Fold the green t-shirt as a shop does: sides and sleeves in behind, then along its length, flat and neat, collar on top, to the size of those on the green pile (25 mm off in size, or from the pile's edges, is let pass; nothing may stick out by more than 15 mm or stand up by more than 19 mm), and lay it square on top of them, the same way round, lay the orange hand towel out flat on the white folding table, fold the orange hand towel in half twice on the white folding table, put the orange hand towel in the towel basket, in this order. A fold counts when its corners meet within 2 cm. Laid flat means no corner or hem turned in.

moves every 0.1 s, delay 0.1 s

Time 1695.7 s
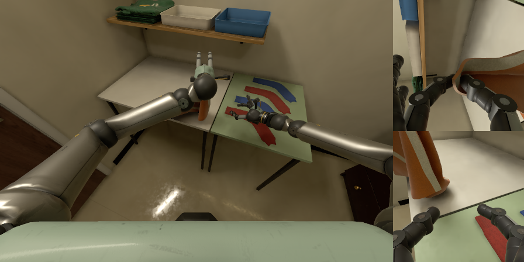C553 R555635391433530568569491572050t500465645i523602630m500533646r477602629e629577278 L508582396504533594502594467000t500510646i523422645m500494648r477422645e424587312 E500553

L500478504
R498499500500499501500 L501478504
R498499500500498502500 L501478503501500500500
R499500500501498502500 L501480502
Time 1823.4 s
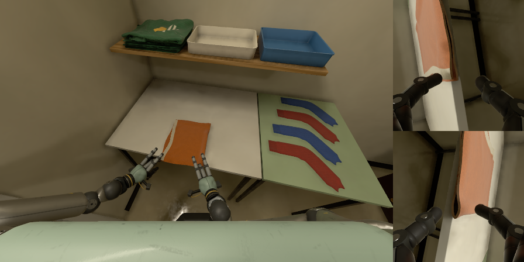C553 R504672316471545584485411543044t500469645i523601631m500530647r477603629e598626255 L446675326558546567470589465044t500532645i523398629m500470646r477398629e362584252 E500553

R502503499 L502501501
R502505499 L502502502
R502505500 L502502503
R502504501 L503501502
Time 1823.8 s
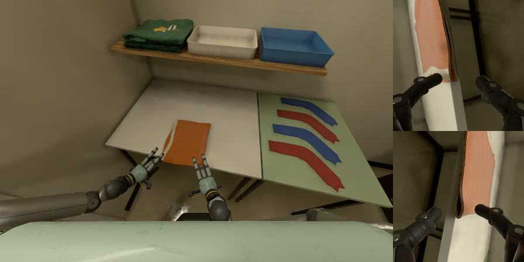C553 R505673316471545584485411543044t500469645i523601631m500530647r477603629e598626255 L446676327558546567470589465044t500532645i523398629m500470646r477398629e363585253 E500553

R502504501 L503501502
R502505501 L503501502
R502505501 L503501503
R502504502 L503502503
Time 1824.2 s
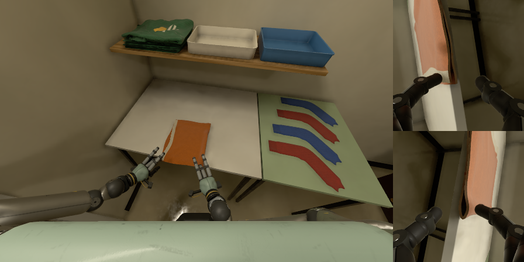C553 R505676317471545584485411543044t500469645i523601631m500530647r477603629e598626255 L448677329558546567470589465044t500532645i523398629m500470646r477398629e364587254 E500553

R502504503 L503502503
R502503503 L504501504
R501501503 L504500504501500499500
R501501503 L504499504
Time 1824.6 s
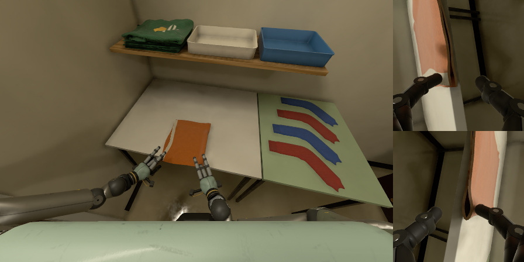C553 R506677318471545584485411543044t500469645i523601631m500530647r477603629e598626256 L449678331558545567471589466044t500532645i523398629m500470646r477398629e365588255 E500553

R501501504 L503499503500500500500
R501500505 L503499504
R500499505 L503499504
R500500505 L503499503
